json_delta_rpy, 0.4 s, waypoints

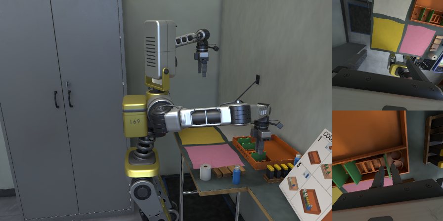R 521 -108 67, 0 0 -100, 5 -100 0, 20. L 311 258 388, 0 0 -100, 0 -100 0, 110. Base. Camera -30 -1273 674, 8 95 -31, 100 -9 -1

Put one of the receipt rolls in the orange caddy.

{"right": {"position": {"x": -35.3, "y": -12.8, "z": 46.6}, "rotation": {"roll": 0.5, "pitch": 2.3, "yaw": -3.6}, "grip": 0.27}, "left": {"position": {"x": -0.1, "y": 0.0, "z": 0.0}}, "base": {"forward": 0.0, "left": -0.1, "turn_left": 0.0}}
